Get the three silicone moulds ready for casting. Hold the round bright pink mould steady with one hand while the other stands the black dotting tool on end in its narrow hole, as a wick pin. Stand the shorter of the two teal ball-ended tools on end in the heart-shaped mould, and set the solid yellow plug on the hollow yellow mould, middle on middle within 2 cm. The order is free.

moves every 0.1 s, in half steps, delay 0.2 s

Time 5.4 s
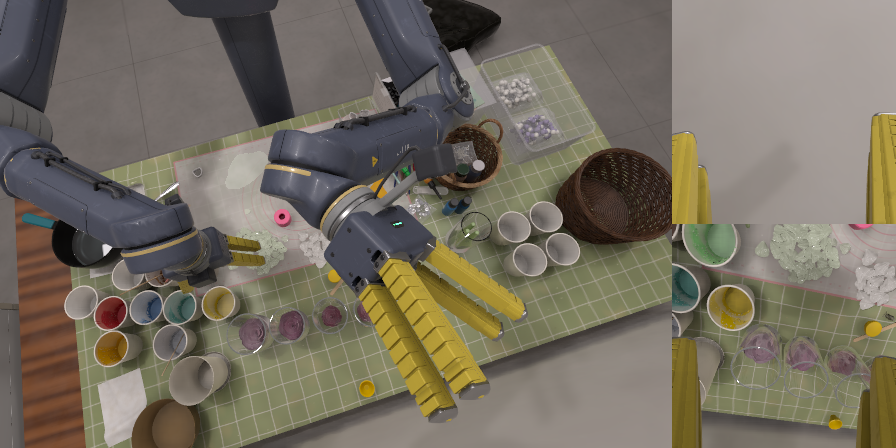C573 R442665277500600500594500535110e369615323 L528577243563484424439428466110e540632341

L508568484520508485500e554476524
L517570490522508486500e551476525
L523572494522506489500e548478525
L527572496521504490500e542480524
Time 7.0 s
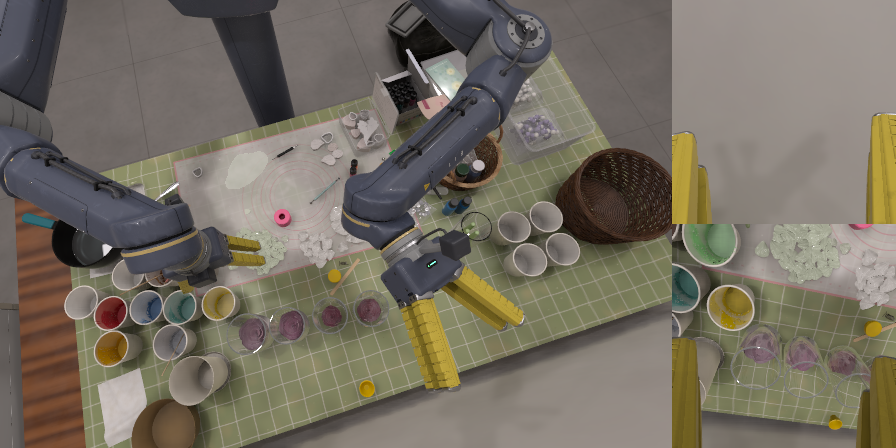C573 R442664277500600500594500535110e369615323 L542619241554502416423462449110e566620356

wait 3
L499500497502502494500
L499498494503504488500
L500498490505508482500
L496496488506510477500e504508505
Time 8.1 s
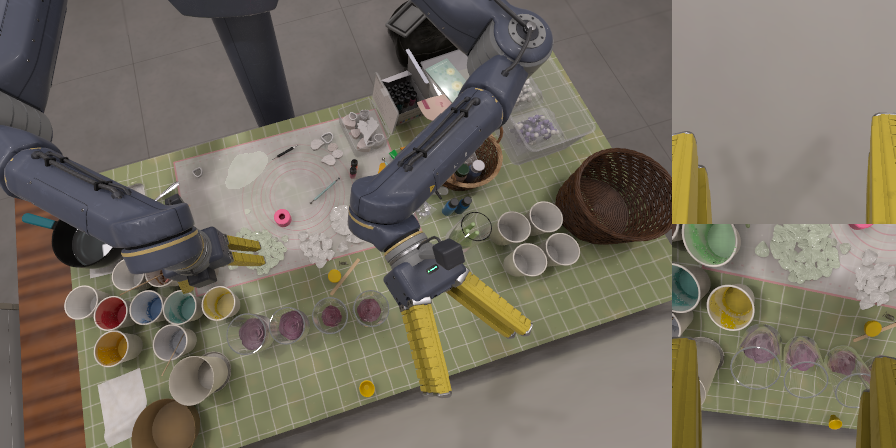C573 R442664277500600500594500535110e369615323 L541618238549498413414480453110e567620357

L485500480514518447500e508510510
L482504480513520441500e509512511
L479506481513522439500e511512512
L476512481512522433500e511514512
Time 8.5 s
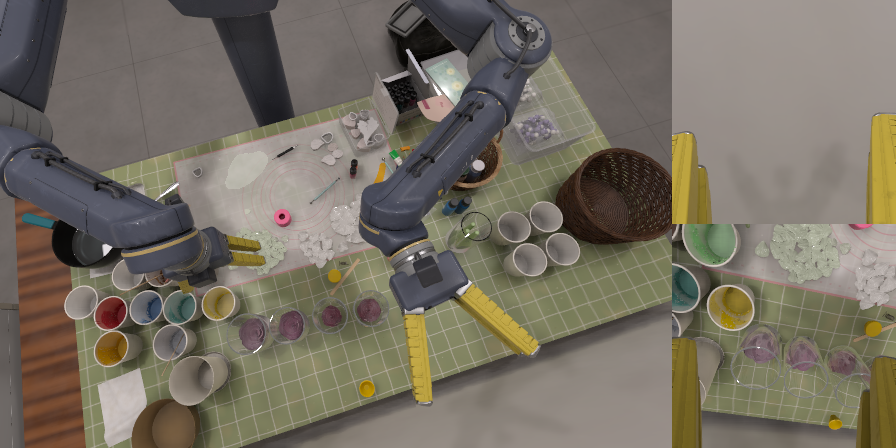C573 R442665277500600500594500535110e369615323 L539618234538493408409513462110e568622358

L474516482512522429500e510514514
L471524485510524425500e510514514
L469528489510526422500e512512515
L470538494509526419500e513514516
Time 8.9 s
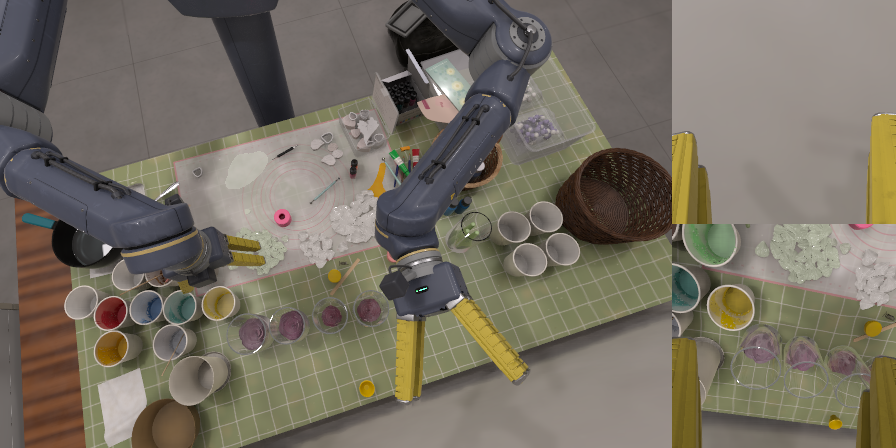C573 R442664277500600500594500535110e369615323 L534620230519488403421557478110e570625360

L467544499506528417500e513514516
L468552505504530416500e512514518
L470560509501530416500e512514518
L473566515500532415500e510514517
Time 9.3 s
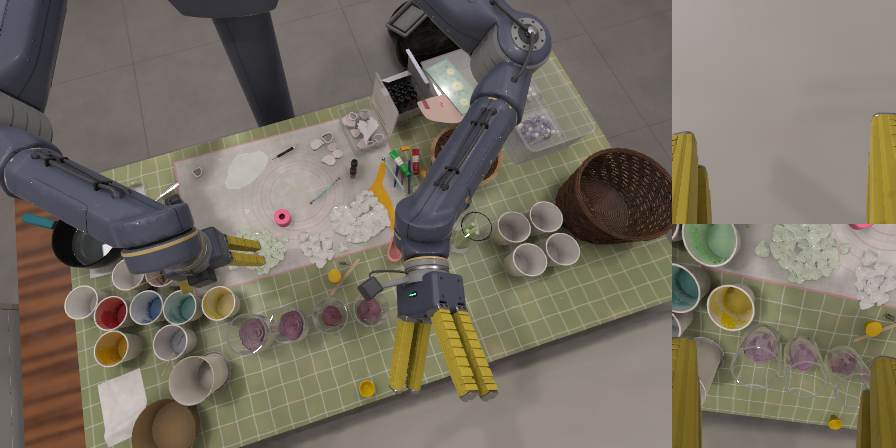C573 R442664277500600500594500535110e369615323 L528627228494490401462592493110e572627363

L474570521499534417500e510512517
L478574529496536420500
L482580534494538421500
L487582537494540423500e509512516
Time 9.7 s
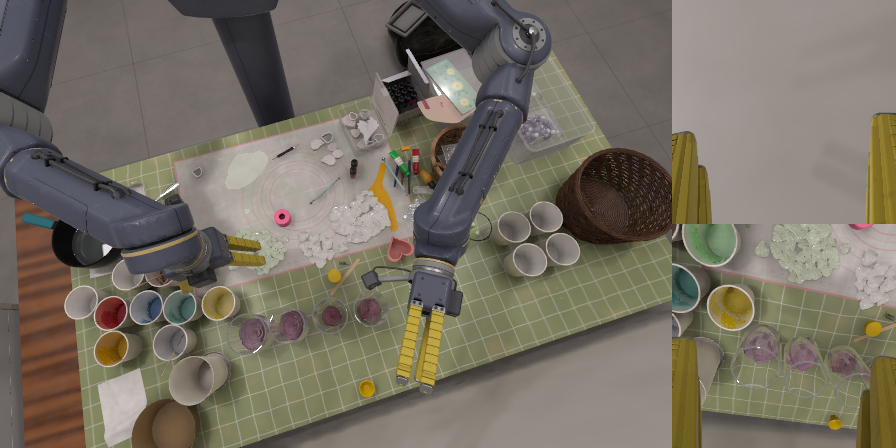C573 R442665277500600500594500535110e369615323 L522640231470501405521598495110e574630366

L491584542493542428500e509510516
L497582547491542431500e510508514
L501580552490544437500e510508514
L506578552492542441500
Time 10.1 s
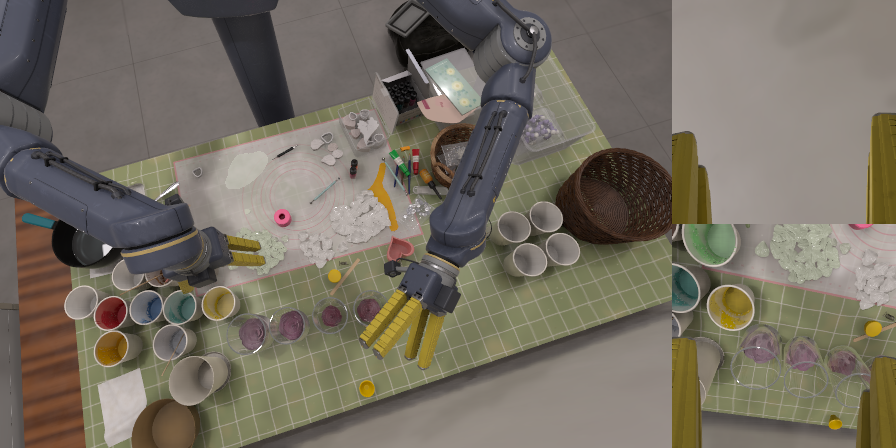C573 R442664277500600500594500535110e369615323 L519657239450519415565573478110e576633370

L508574552493542447500
L513570552492542451500
L516566552493540457500e506506509
L517558550493538461500e506500509
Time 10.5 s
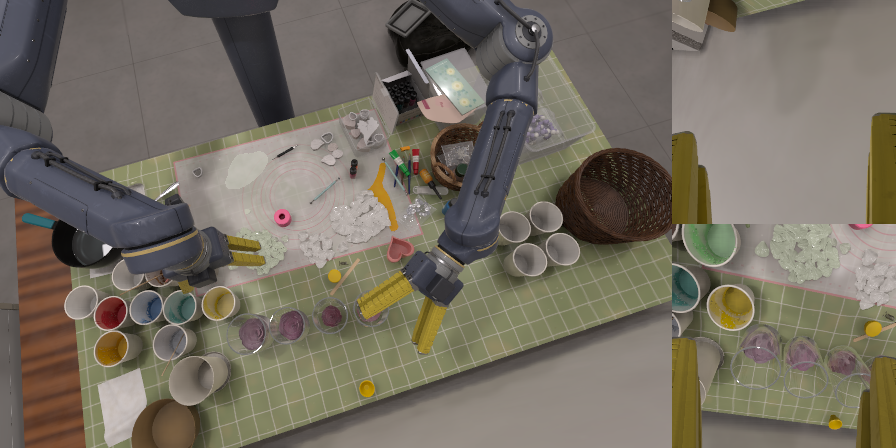C573 R442664277500600500594500535110e369615323 L520673249439537430579539452110e578634373

L517550546494536467500e505500506
L520546542495532472500
L516540537497528476500
L514532533496524481500
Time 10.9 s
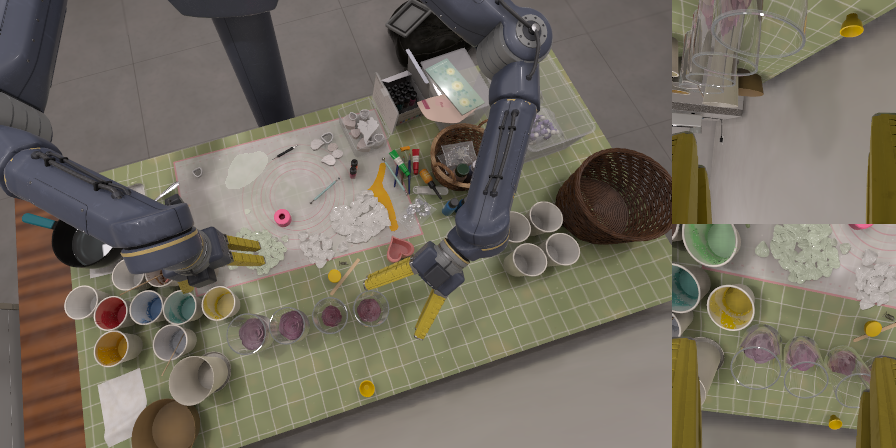C573 R442664277500600500594500535110e369615323 L523685260434552445570514430110e579636375

L512524525498520484500
L511518520498514489500
L505510511500508493500
L503506507499504497500
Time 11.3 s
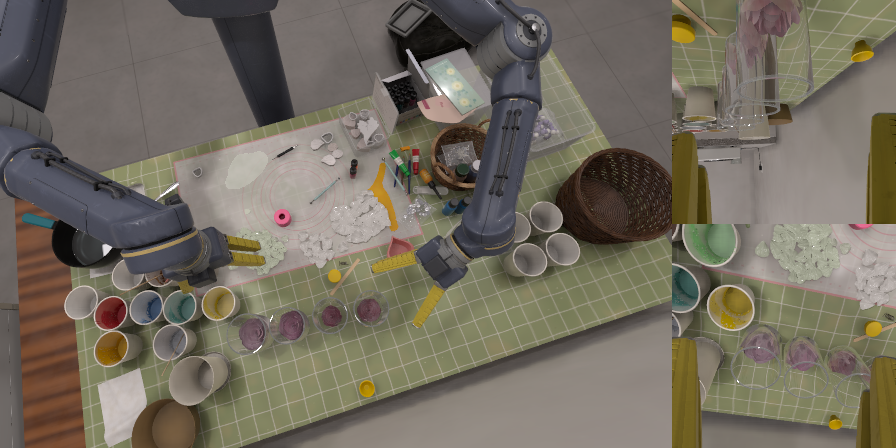C573 R442664277500600500594500535110e369615323 L526692267434560455558502418110e580637376

hold
hold
hold
L489514495
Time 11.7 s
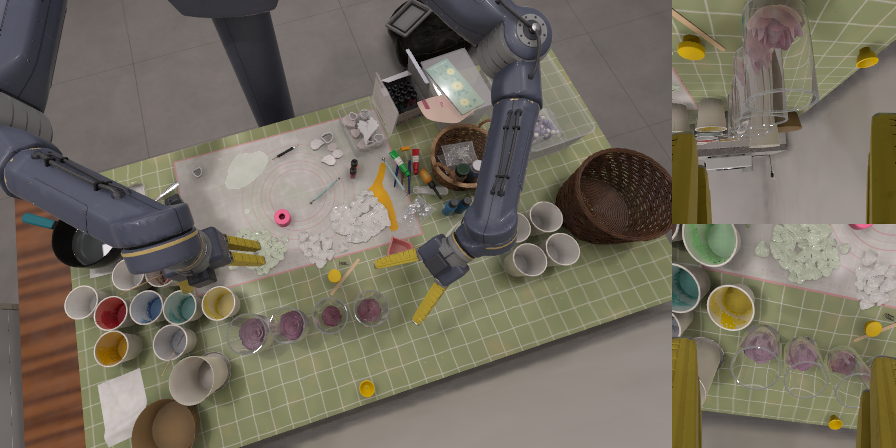C573 R442665277500600500594500535110e369615323 L527694268434561457554500416110e580637376

L480530491
L469546486
L467552480
L461550479
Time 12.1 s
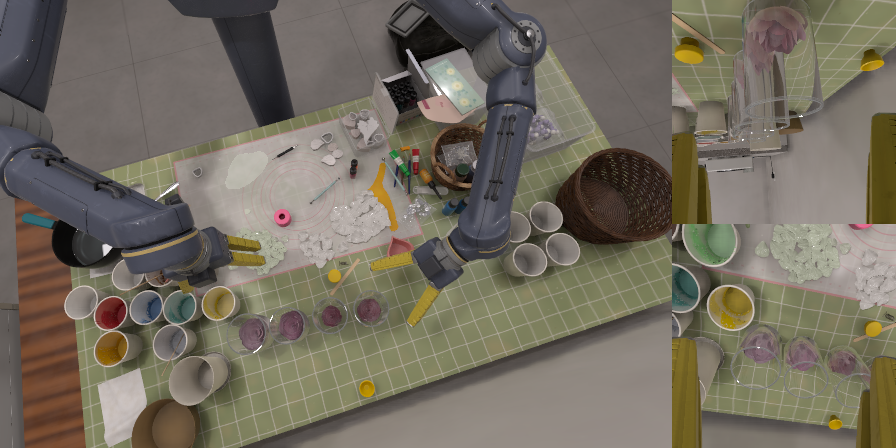C573 R442665277500600500594500535110e369615323 L525697267433561458554500416110e578639375

L466544479501500498500
L469534481e469514474
L472528481e472510476
L477520484
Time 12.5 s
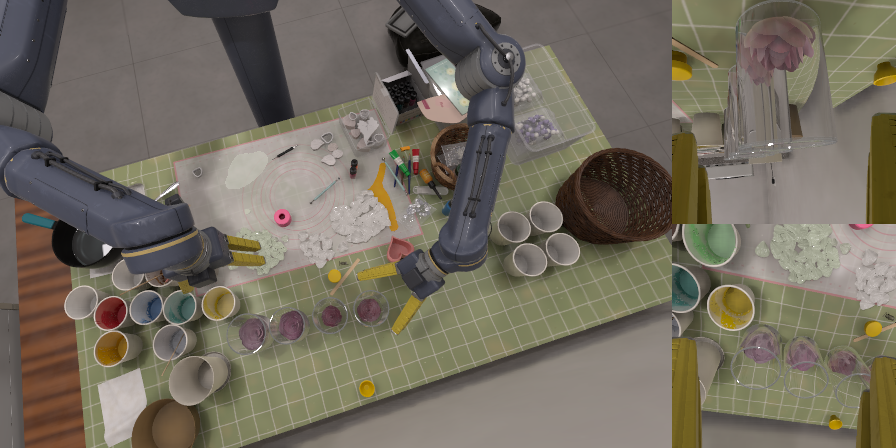C573 R442664277500600500594500535110e369614323 L517707263433562458554501416110e571645370

L483516489
L490508493
L495504497
hold
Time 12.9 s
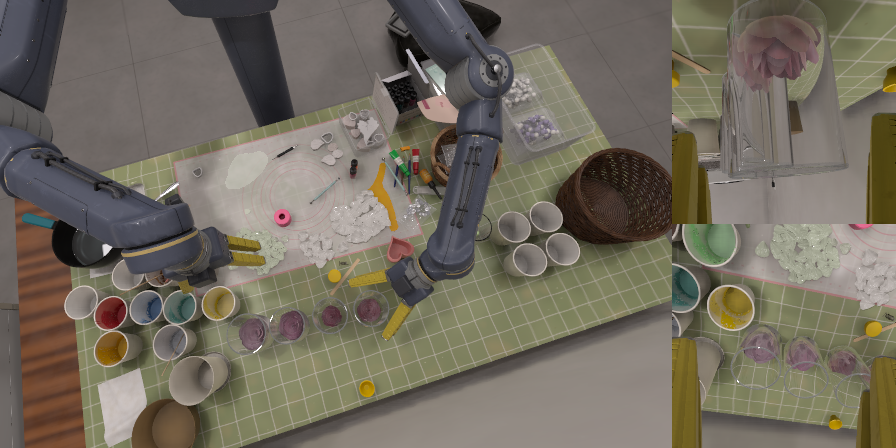C573 R442664277500600500594500535110e369614323 L513711260434562458554500416110e566647366

hold
L500500500500500500460
L500500500500500500460
L500500500500500500460
hold
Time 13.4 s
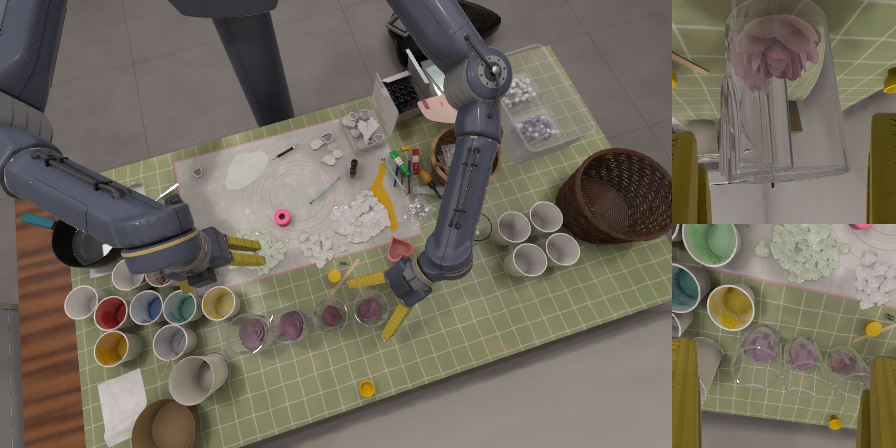C573 R442664277500600500594500535110e369615323 L513711260434562458554500416110e565648366

L500500500500500500467
hold
hold
hold
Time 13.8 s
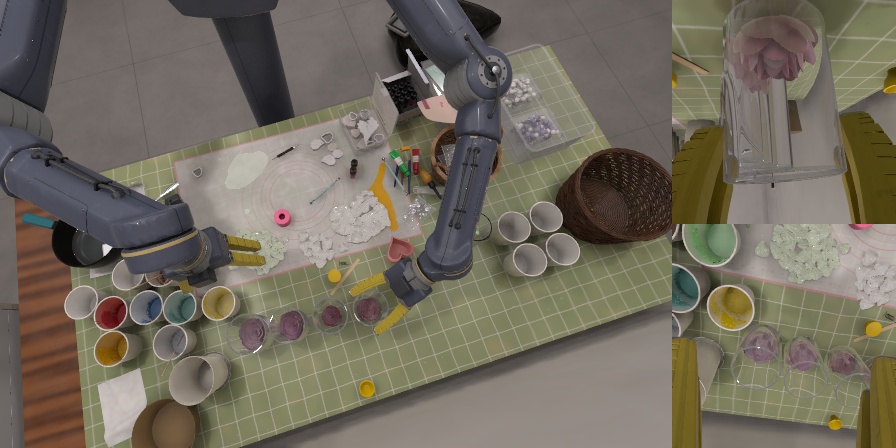C573 R442665277500600500594500535110e369615323 L513711260434562458554500416078e565648366

hold
hold
L502490501
L504482501
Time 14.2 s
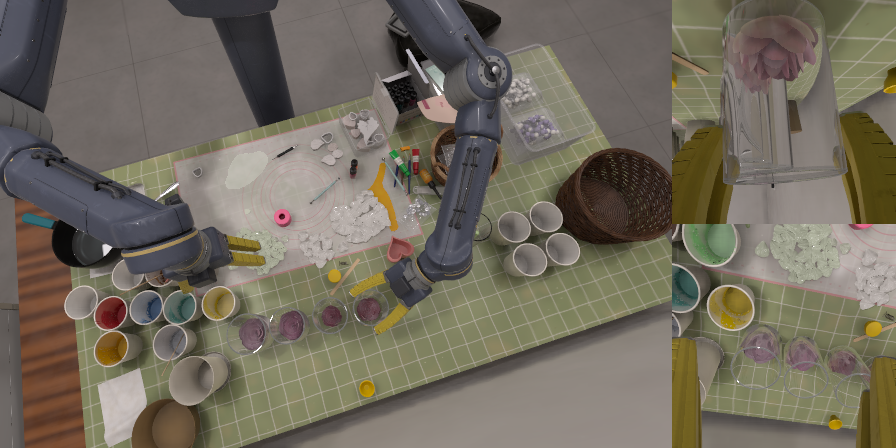C573 R442665277500600500594500535110e369615323 L513711260434562458554500416077e565648366

L517472500
L534472504
L556478507
L571490510499500502500
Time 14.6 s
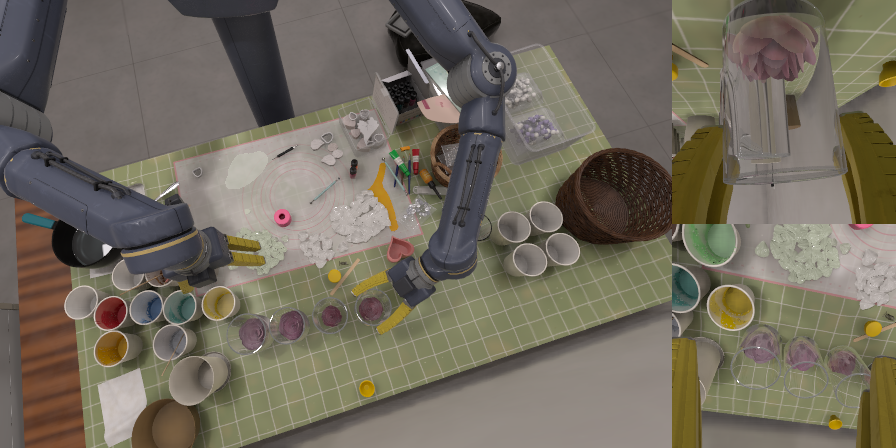C573 R442665277500600500594500535110e369615323 L515708260434562458554500416077e567646366

L579500508
L576504506
L558510503
L538520504
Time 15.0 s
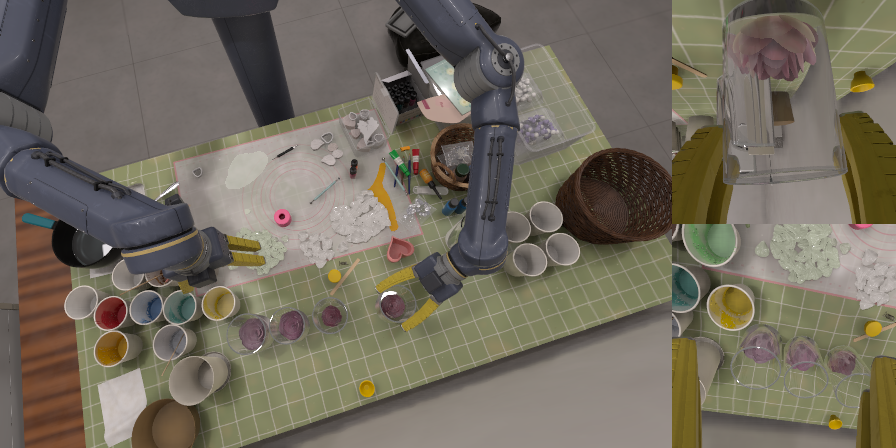C573 R442664277500600500594500535110e369615323 L529706262433561457554500416077e570645369

L518526502
L506522502
L501512498
hold
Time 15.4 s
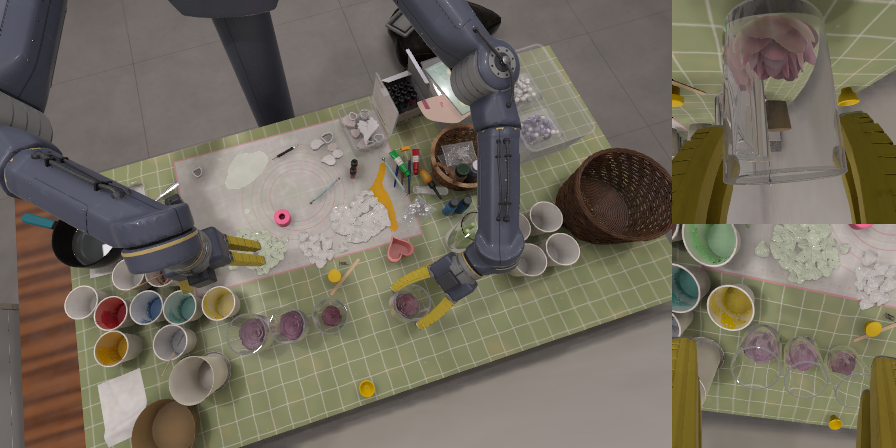C573 R442665277500600500594500535110e369615323 L536710262433561458554500416077e569647370

L500500500
hold
L500500500
hold
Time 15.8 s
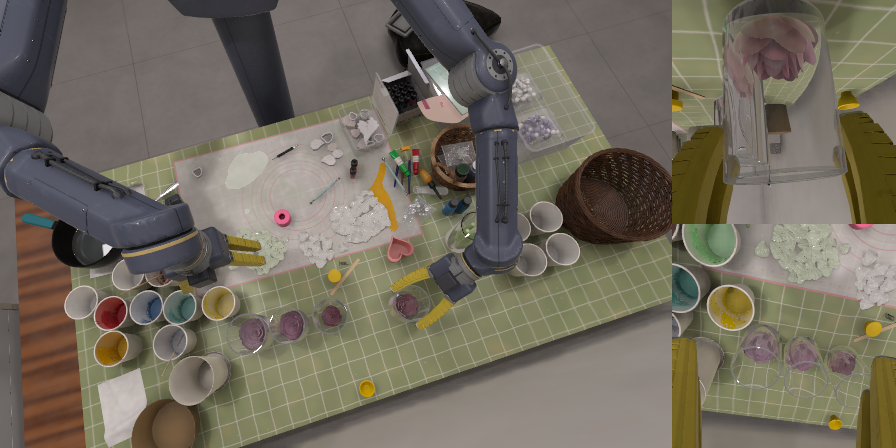C573 R442665277500600500594500535110e369615323 L536711262434561457554500416077e569648369

L500500500500500500532
hold
hold
hold
hold
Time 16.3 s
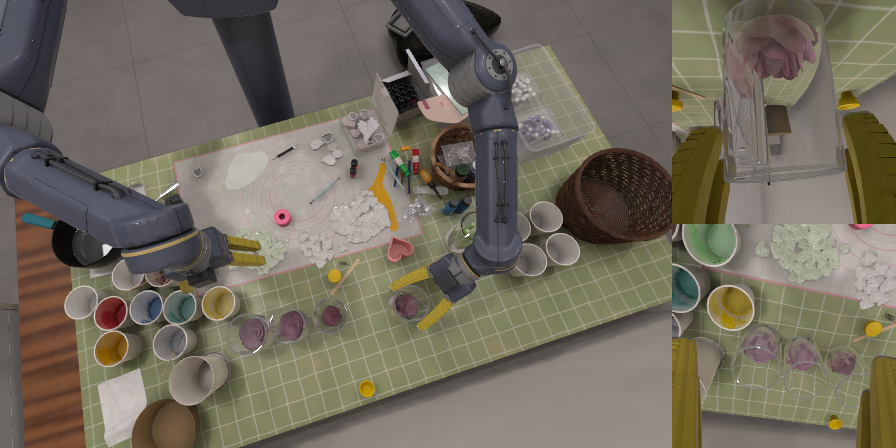C573 R442664277500600500594500535110e369615323 L536711262434561457554500416089e569648369

hold
L502498501
L508488506
L517476511
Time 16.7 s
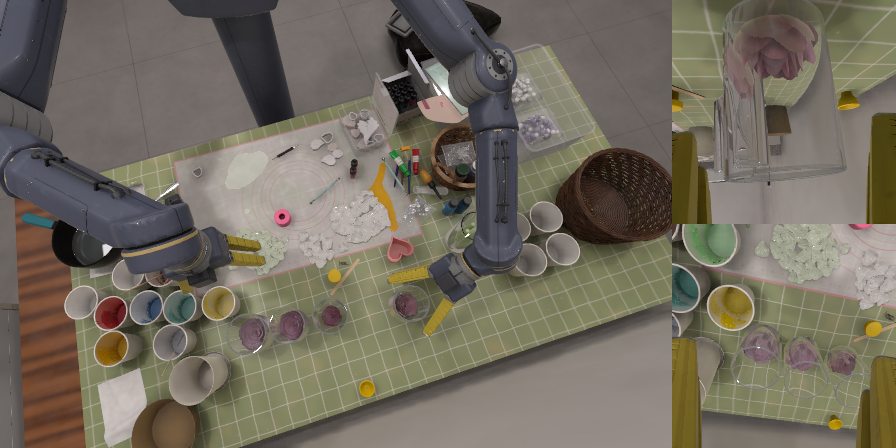C573 R442664277500600500594500535110e369615323 L536711262434561457554500416110e569648369

L525458517
L524442519500500500460
L514428522500498500460
L495426525500496500460
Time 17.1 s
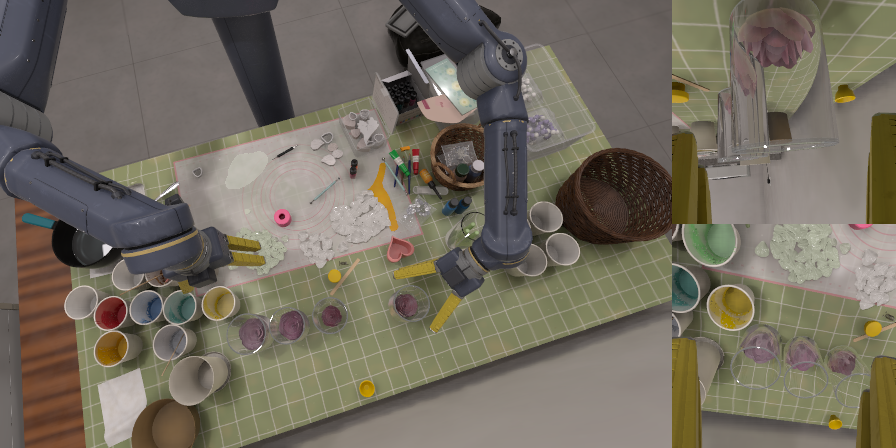C573 R442665277500600500594500535110e369615323 L540705265434562457554500416110e572646372

L459446532500492500500
L426472537499486502500
L403494540499482502460
L400504541499482502464e521478522
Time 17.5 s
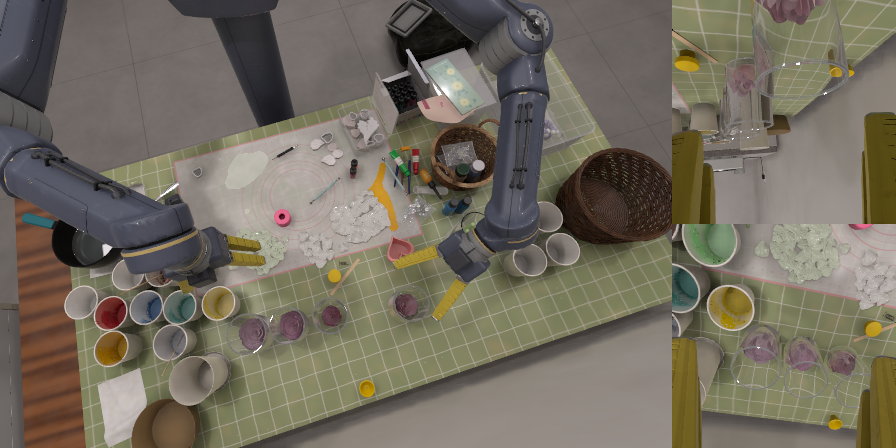C573 R442664277500600500594500535110e369615323 L536692270436562454558500419099e582638380

L410514540499484502500e513478509
L426524537499484502500e507476500
L438532538499486502500e502482494
L445538538501488503500e497506498
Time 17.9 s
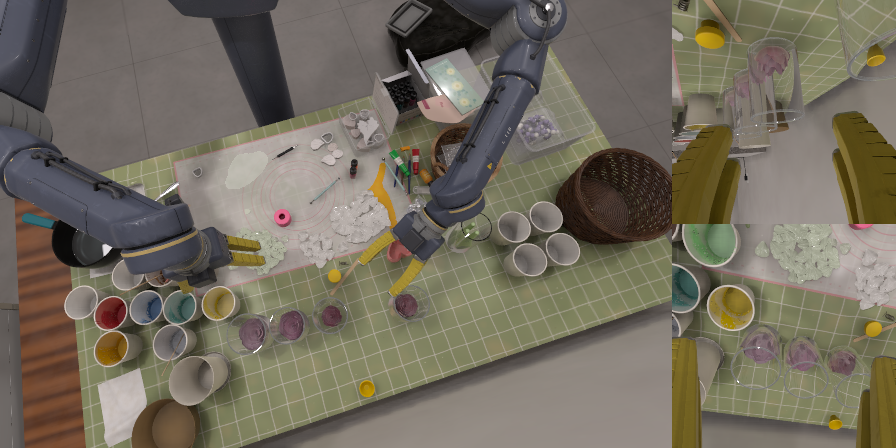C573 R442665277500600500594500535110e369615323 L517694278443561446568499427069e587634385

L451544537501488503500e492544512
L453548533499488502500e487570523
L451556529500486500500
L453562523500488500500
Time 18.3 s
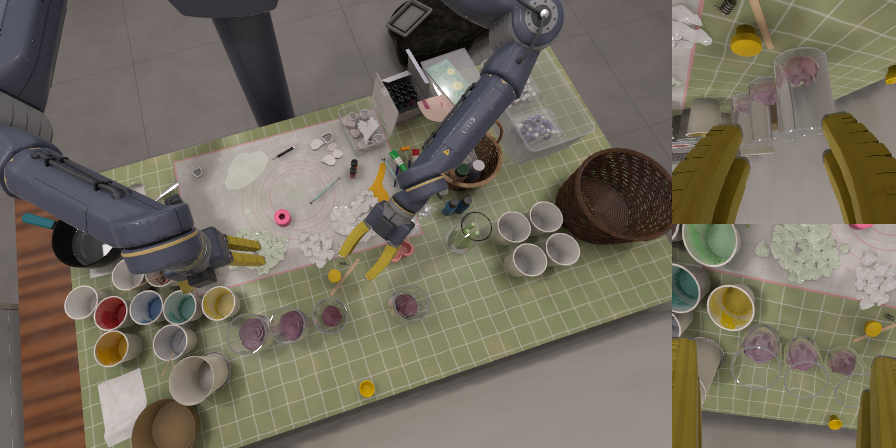C573 R442664277500600500594500535110e369615323 L506702286447560440575500434057e586636386

L466562508500492500500e467582514
L477554494497496501500e469560506
L488538489
L495520494
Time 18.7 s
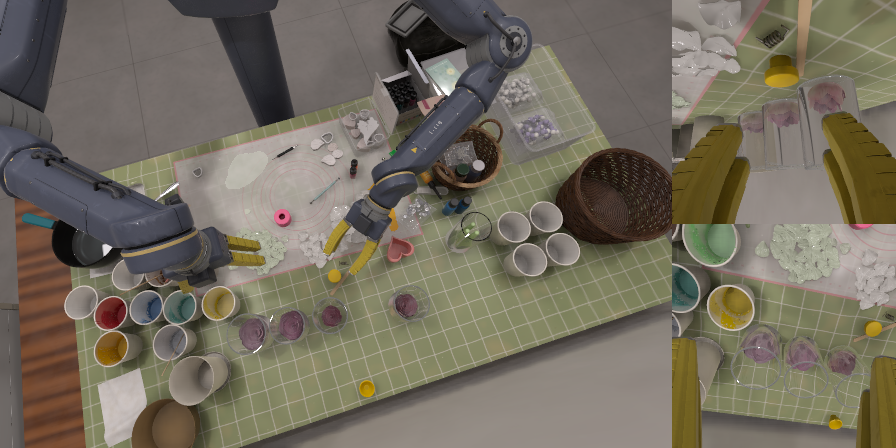C573 R442664277500600500594500535110e369615323 L497714289451560437579500439057e581652389

hold
hold
L498500499
L496506492
L491514484
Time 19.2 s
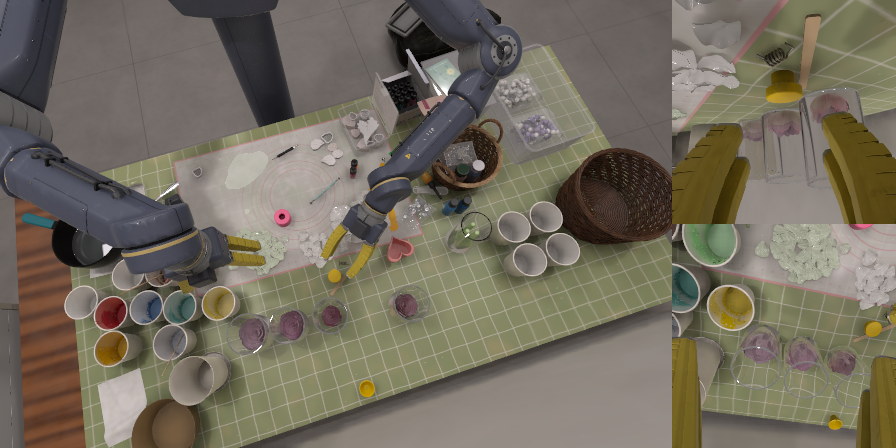C573 R442665277500600500594500535110e369615323 L496718288451560436579500439057e578657389

L485520475503500499500
L480526472
L480528472
L483530479
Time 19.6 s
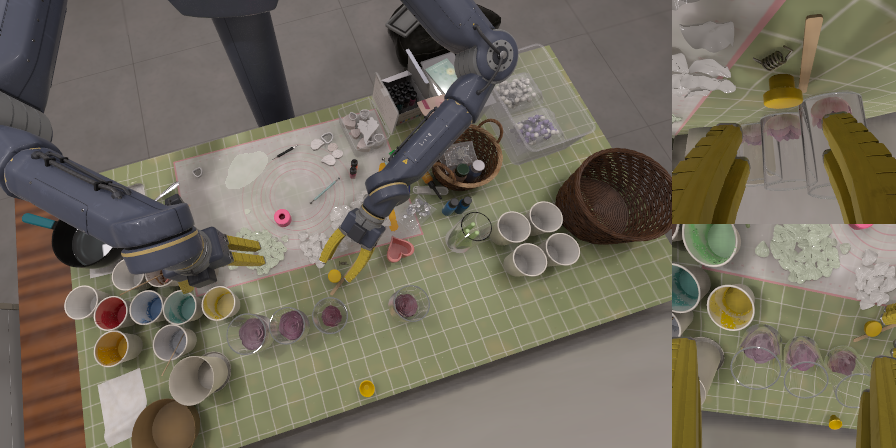C573 R442664277500600500594500535110e369614323 L495720285451560437579500439057e576658386

L490524483
L494520491
L499512497
L498506499
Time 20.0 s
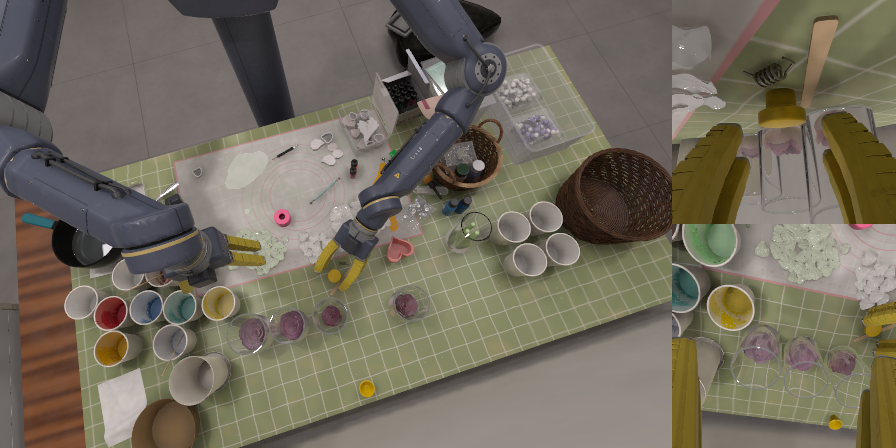C573 R442665277500600500594500535110e369614323 L491726280451561437579500439057e570661381

hold
hold
L502500501500500500465
hold
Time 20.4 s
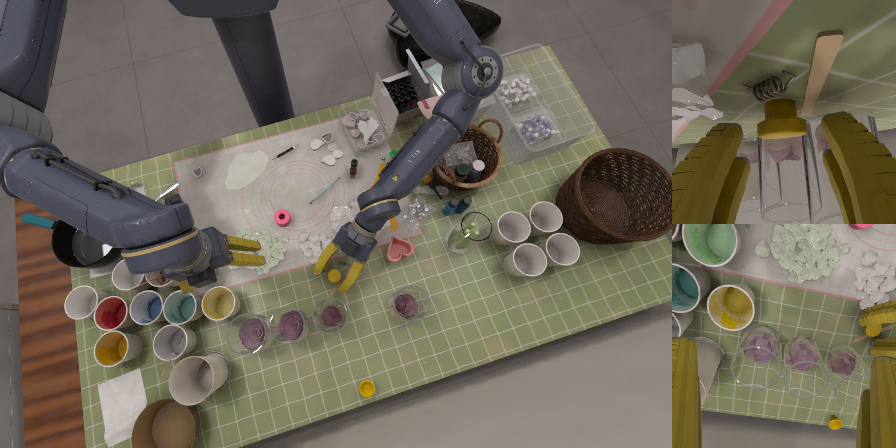C573 R442664277500600500594500535110e369614323 L491728280452561437579500439057e569662381

hold
hold
hold
hold
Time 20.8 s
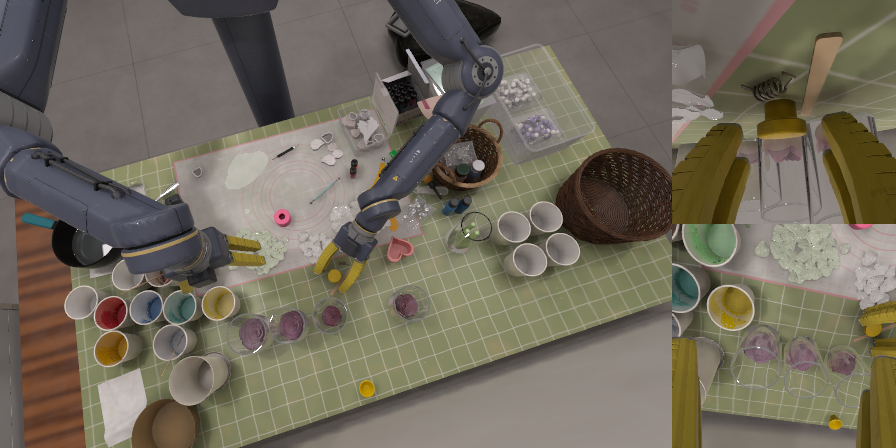C573 R442664277500600500594500535110e369615323 L491728280452561437579500439057e570662381

hold
hold
hold
hold
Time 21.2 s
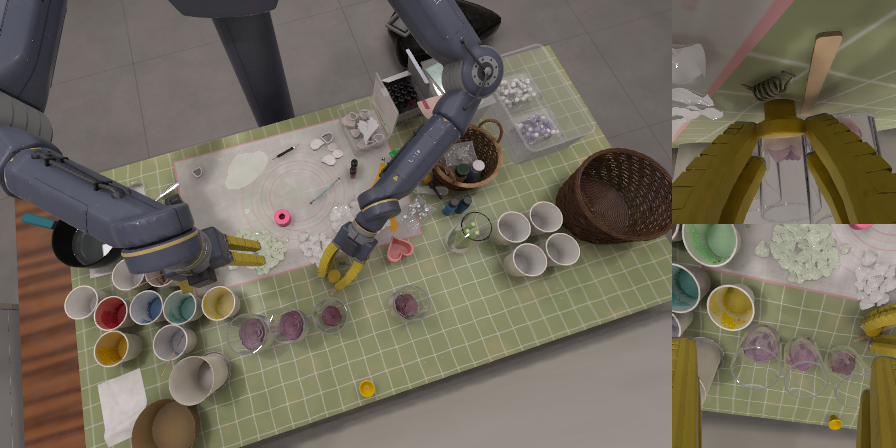C573 R442664277500600500594500535110e369615323 L491727280452561437579500439031e570662381

hold
L498504499500500500492
hold
hold
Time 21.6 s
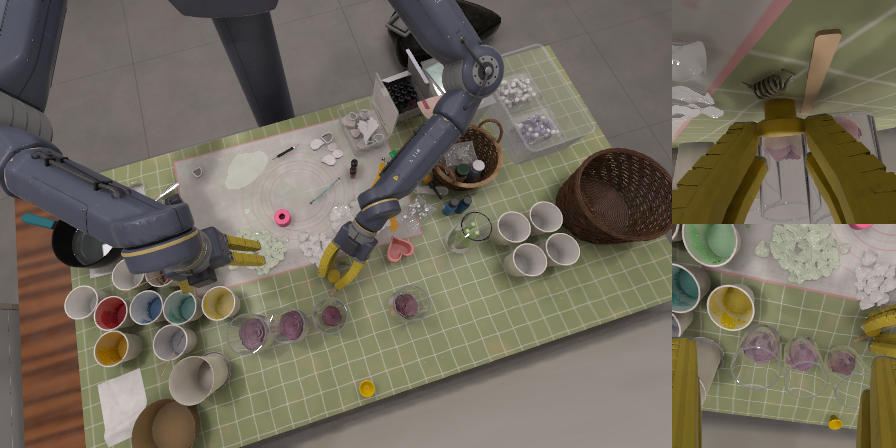C573 R442664277500600500594500535110e369615323 L491727280452561437579500439029e570661381

hold
hold
hold
L501492498500498500500
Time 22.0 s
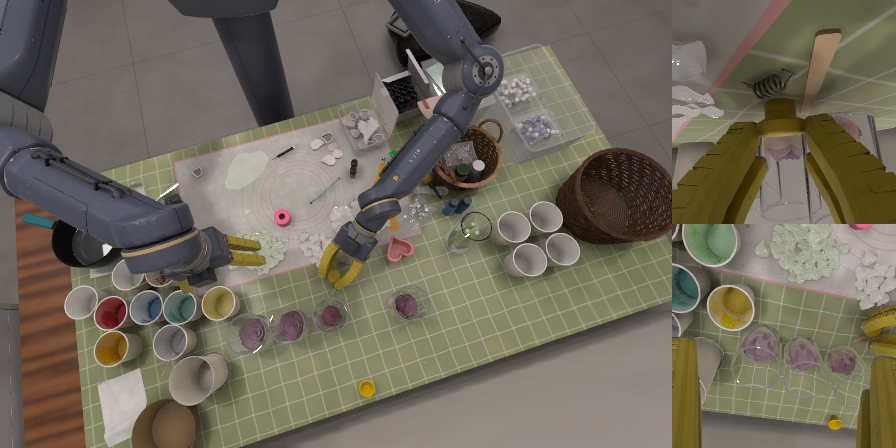C573 R442664277500600500594500535110e369615323 L491727280452561437579500439029e570661381

L506476499
L517450497497494501500
L531428494497490501500
L541418489497486501500
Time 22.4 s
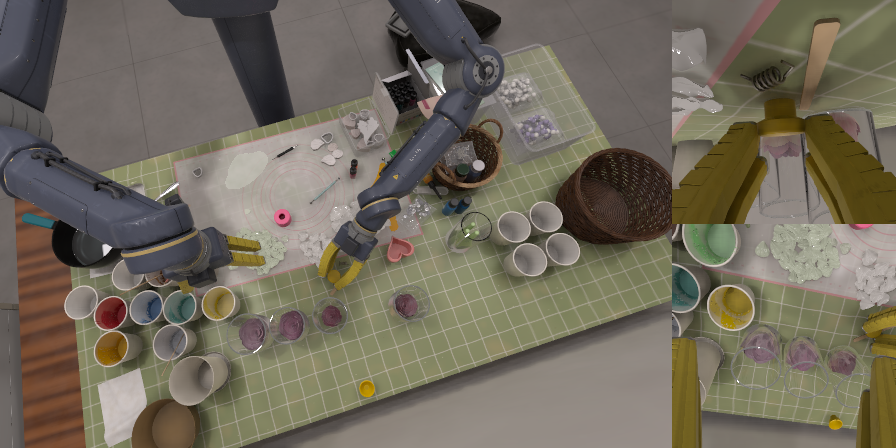C573 R442665277500600500594500535110e369615323 L491725280452561437580500440029e570661381

L546414478496482502500
L551422460496478502500
L552432441496476502500
L550448427496474502500
